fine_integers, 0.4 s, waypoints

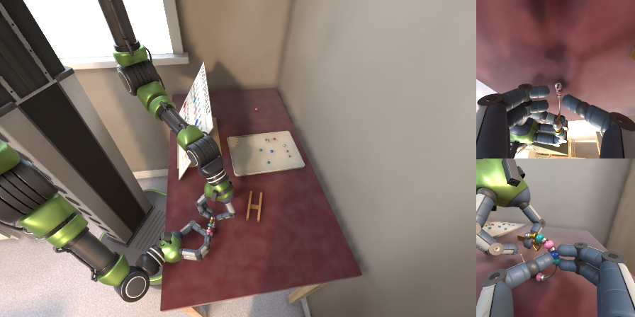R 472 -95 58, 80 60 1, 59 -79 16, 5, tips 0 -12 129, 12 11 130, -12 10 131. L 456 -30 45, -4 -40 -91, 100 -2 -3, 17, tips 0 18 129, 12 -17 130, -12 -17 131. Base. Camera 625 -303 732, -20 61 -77, 94 35 2
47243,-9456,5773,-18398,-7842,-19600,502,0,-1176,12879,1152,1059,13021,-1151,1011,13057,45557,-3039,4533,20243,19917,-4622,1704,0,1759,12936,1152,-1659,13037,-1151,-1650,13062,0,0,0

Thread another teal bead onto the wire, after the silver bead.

47243,-9463,5779,-18405,-7851,-19598,0,0,-810,12695,1151,549,12620,-1151,655,12861,46245,-530,5464,15252,25033,-4188,1624,0,1693,12939,1152,-1587,13039,-1151,-1662,13054,-2,7,-1
